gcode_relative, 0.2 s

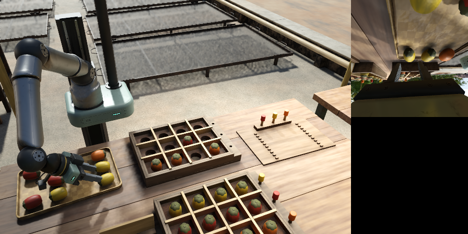R 581 -41 74, -14 70 -70, -98 -20 0, 46. Base. Camera 1307 -20 802, -75 29 -59, 37 93 -1

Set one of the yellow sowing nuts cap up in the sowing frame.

G91 G1 X-0.6 Y-4.3 Z-0.5
